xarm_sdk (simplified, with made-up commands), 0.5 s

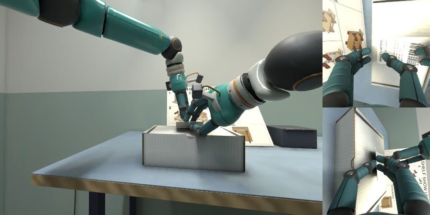R 550 -7 115, 73 54 -41, 49 1 87, 0, tips 0 -6 145, 12 7 146, -12 7 147. L 651 7 125, 20 -20 -96, -98 0 -21, 24, tips 0 21 145, 12 -20 146, -12 -20 146. Base. Camera 183 15 152, 99 17 1, 17 -99 0
right.set_servo_cartesian([549.8, -6.7, 114.5, 115.3, -14.9, 119.6])
right.set_gripper_position(0)
right.move_thumb(0.0, -6.4, 145.2)
right.move_index(11.5, 7.0, 146.1)
right.move_middle(-11.5, 6.7, 146.8)
left.set_servo_cartesian([651.4, 7.4, 125.0, -167.9, -11.4, -92.4])
left.set_gripper_position(163)
left.move_thumb(0.0, 21.4, 145.1)
left.move_index(11.5, -20.0, 146.2)
left.move_middle(-11.5, -19.7, 146.3)
base.move(0.0, 0.0, 0.0)

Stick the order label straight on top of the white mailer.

right.set_servo_cartesian([549.7, -7.0, 114.7, 115.3, -14.9, 119.6])
right.set_gripper_position(3)
right.move_thumb(0.0, 1.2, 141.9)
right.move_index(11.5, 2.2, 144.1)
right.move_middle(-11.5, 0.2, 143.8)
left.set_servo_cartesian([651.5, -2.6, 104.8, -167.7, -11.5, -92.4])
left.set_gripper_position(165)
left.move_thumb(0.0, 21.6, 145.2)
left.move_index(11.5, -20.1, 146.2)
left.move_middle(-11.5, -19.8, 146.2)
base.move(0.2, -0.1, 0.0)
